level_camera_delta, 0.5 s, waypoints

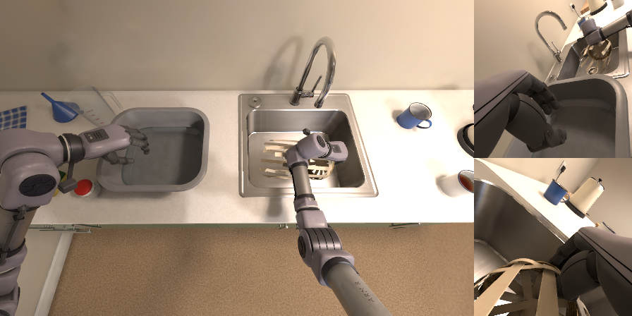R 396 748 346, 23 97 4, 96 -24 17, 1, tips 15 38 123, 21 54 125, 5 53 124, -11 54 121, -29 51 109. L -280 496 230, 13 98 11, -75 17 -63, 32, tips 15 -24 124, 23 -70 125, 5 -71 125, -13 -71 122, -33 -71 109. Base. Head 0 66. Camera 910, 0 91 41, 100 0 0

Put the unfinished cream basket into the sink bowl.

R500512501500500501499t500503499i500495499m500498499r500499499l500501500 L500500500500500500501t500500500i500500500m500500500r500500500l500500500
